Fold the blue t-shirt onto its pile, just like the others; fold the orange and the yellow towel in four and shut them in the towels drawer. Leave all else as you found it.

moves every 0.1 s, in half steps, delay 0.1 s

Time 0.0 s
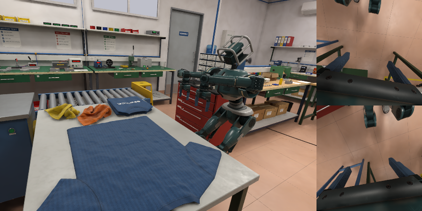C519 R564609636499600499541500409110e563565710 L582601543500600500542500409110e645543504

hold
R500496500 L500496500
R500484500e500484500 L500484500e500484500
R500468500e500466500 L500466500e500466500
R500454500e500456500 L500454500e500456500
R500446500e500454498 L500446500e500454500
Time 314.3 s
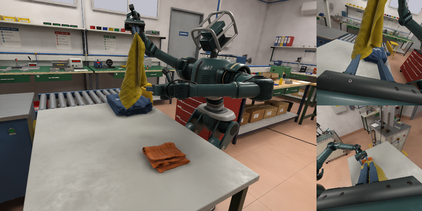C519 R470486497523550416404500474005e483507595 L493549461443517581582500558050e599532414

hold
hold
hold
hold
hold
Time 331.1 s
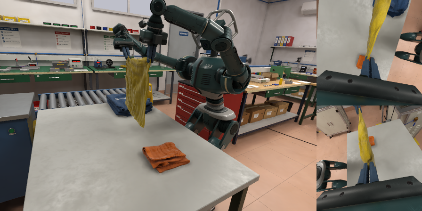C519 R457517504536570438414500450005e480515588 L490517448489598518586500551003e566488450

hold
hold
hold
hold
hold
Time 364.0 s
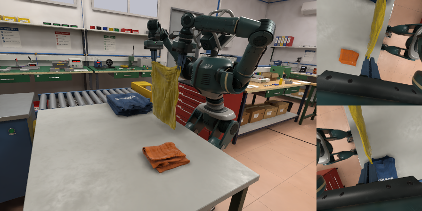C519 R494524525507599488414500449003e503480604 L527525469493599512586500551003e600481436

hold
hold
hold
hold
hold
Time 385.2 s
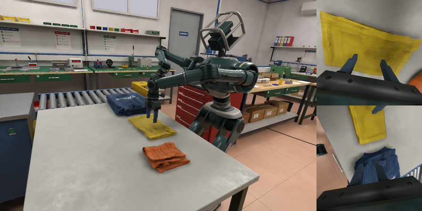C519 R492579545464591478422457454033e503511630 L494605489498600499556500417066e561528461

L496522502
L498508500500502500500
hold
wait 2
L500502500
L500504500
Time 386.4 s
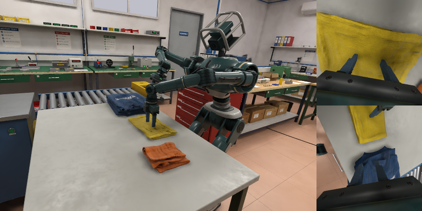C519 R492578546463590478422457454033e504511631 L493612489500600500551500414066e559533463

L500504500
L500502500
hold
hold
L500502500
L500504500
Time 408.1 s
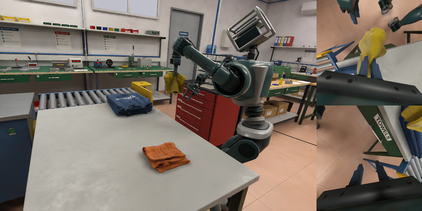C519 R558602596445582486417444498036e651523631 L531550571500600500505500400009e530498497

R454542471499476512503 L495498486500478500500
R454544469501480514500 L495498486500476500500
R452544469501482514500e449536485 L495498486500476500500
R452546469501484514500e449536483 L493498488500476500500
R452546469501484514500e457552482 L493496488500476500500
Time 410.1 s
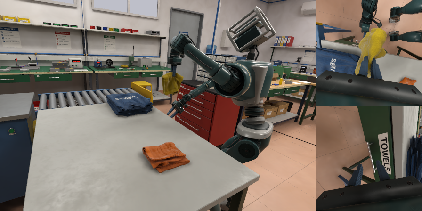C519 R527632576434564462444424468039e626562618 L527549562500600500550500414009e528495488

R478512495500498500490
R467520490
R463524490500500500497
R467520490
R474514493
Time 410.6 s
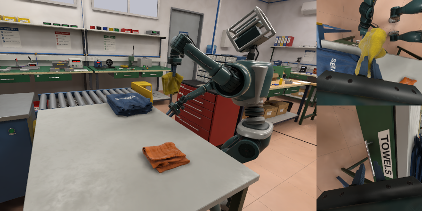C519 R519636574434564461444424467026e622568612 L527549562500600500550500414009e528495488

R486508497
hold
hold
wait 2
R500502500
R498504498
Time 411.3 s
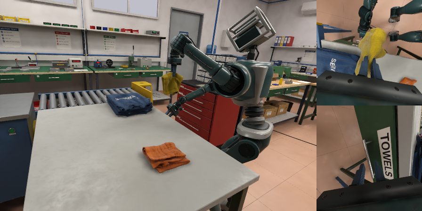C519 R517638573434564461444423467026e620571609 L527549562500600500550500414009e528495488

R494506496
R492506496
R492508496
R492508498
R492508496
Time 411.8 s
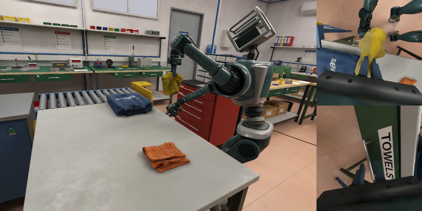C519 R515640573434564461444423468026e619572607 L527549562500600500550500414009e528495488

R494508496
R494508496
R492506496500500502500
R492506496
R492508496
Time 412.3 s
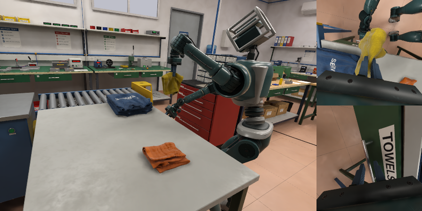C519 R513641571434564461445423468026e617575603 L527549562500600500550500414009e528495488

R492508498
R492508496
R492508496
R492508496
R492506496
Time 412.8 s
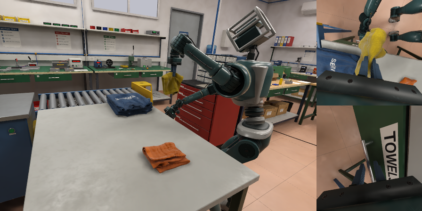C519 R511644570434564461445423468026e616577600 L527549562500600500550500414009e528495488

R494506498
R496504500
R498502500
hold
hold
R500500500502500500474
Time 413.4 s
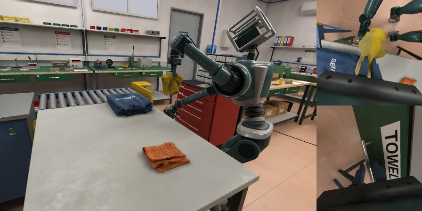C519 R510645570434564461445423468026e614578597 L527549562500600500550500414009e528495488

hold
R500498500500500500500
hold
hold
hold
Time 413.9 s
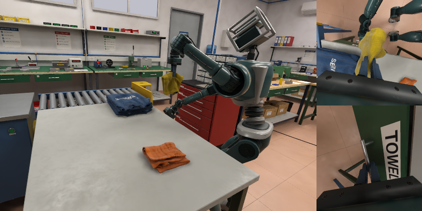C519 R510645570434564461445423468010e614578597 L527549563500600500550500414009e528495488

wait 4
R502500500
R506500502
R510500505
R514500507
R518498509
R521498511
R523498513
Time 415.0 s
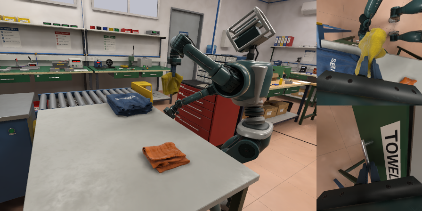C519 R510645570433564461445423468009e615578598 L526549562500600500551500414009e528495488

R523498513
R521498513
R521498511
R523498513
R523498513
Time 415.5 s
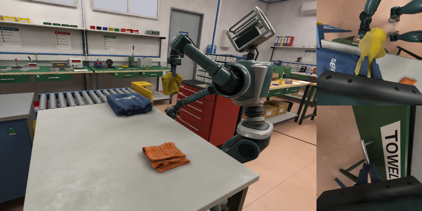C519 R513645571433564462445423468009e617577601 L527549562500600500550500414009e528495488

R521498513
hold
hold
hold
R519498511
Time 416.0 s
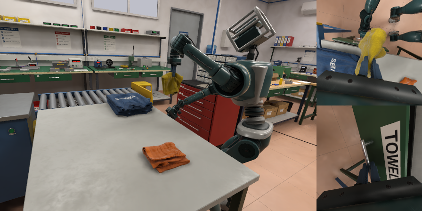C519 R515645573433564462445423468009e619577603 L527549562500600500550500414009e528495488

R529498518
R539498522
R545498527
R548498529
R548498529500496498500
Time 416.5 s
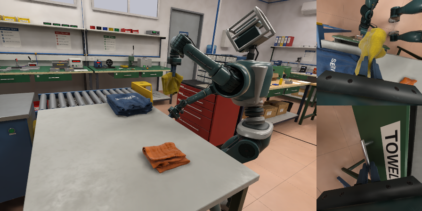C519 R520645576433564462445423468009e623577607 L527549563500600500550500414009e528495488

R548498529
R548498529
R550498531
R550498531
R548498529
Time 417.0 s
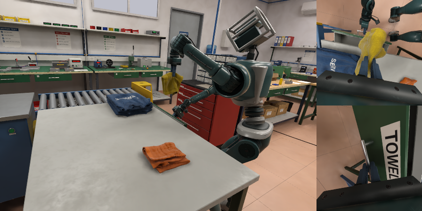C519 R530645582434564461445423468009e632576614 L527549562500600500550500414009e528495488

R548496529
R548496529
R548496531
R548496531
R548496531e543488520
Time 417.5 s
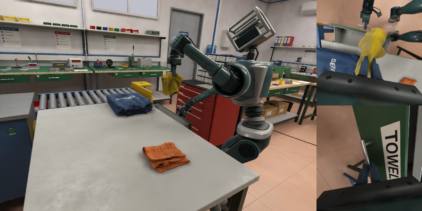C519 R539645587434564461445423467009e641575618 L527549562500600500550500414009e528495488

R548496531
R548496531
R548496531
R548496529
R543496526
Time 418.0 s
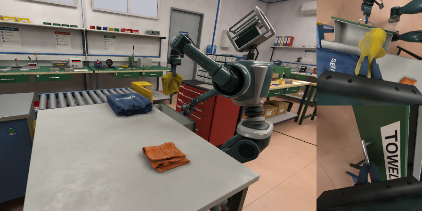C519 R549645593434564461445423467009e650574622 L527549563500600500550500414009e528495488

R533496522
R523496515
R517496511 L502498498
hold
hold
hold
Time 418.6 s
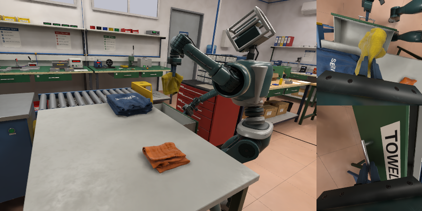C519 R553645595434564461445423467009e655574623 L527549562500600500550500414009e528495488

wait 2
R517496511
R521496513
R525496515
R525496515
R523496515
R523496513
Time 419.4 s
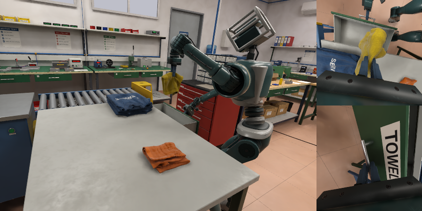C519 R554645596434564461445423467009e657574623 L527549562500600500550500414009e528495488

R523496515
R525496515
R525496515
R523496513
R523496513
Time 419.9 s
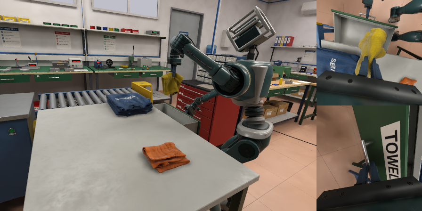C519 R557645598434564461445423467009e660573623 L527549562500600500550500414009e528495488

R525496513
R525496515
R523496513
R523496513
R525496513
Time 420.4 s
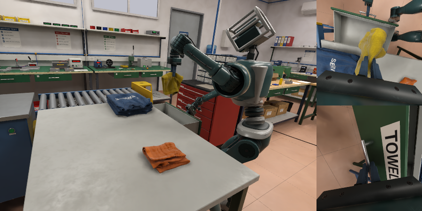C519 R559645599434564461445423467009e662573624 L527549562500600500550500414009e528495488

R525496515
R525494513
R525494513
R525494513
R523494513
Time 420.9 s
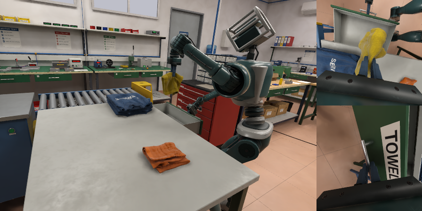C519 R562645601434564461445423467009e665573624 L527549562500600500550500414009e528495488

R523494513
R523494513
R525494513
R525494513
R525494513
